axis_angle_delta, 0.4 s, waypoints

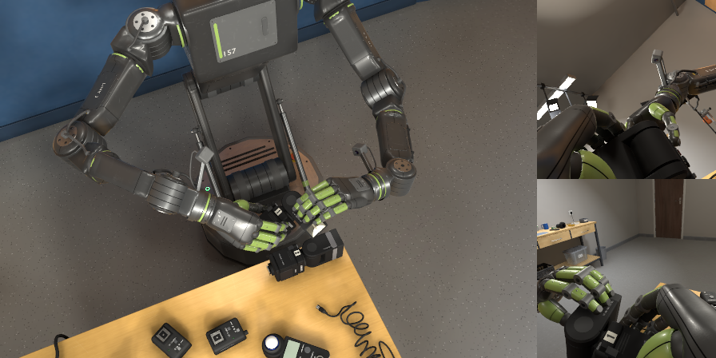R 579 -120 185, -9 72 -69, 94 29 18, 41, tips 15 17 124, 20 73 126, 4 73 126, -13 72 122, -28 69 110. L 591 -52 179, 13 -91 -39, -2 39 -92, 60, tips 15 -9 124, 21 -84 125, 4 -84 126, -13 -84 122, -28 -79 109. Camera 1073 -264 1178, -50 15 -85, 37 93 -6

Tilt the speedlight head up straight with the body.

right position: 0.0 -0.1 0.2; rotation: -0.81 0.30 -0.50 0.2; gripper: 2.7; thumb: 0.1 3.2 -0.9; index: 0.0 -1.9 -0.5; middle: 0.1 -0.8 -0.2; ring: 0.0 -0.4 -0.1; little: 0.0 -0.1 0.0
left position: -0.5 0.9 0.3; rotation: 0.01 -0.30 0.96 16.4; gripper: 4.6; thumb: 0.0 -3.3 -0.6; index: -0.1 2.0 -0.3; middle: 0.0 1.2 -0.2; ring: 0.0 0.5 0.0; little: 0.0 0.0 0.0
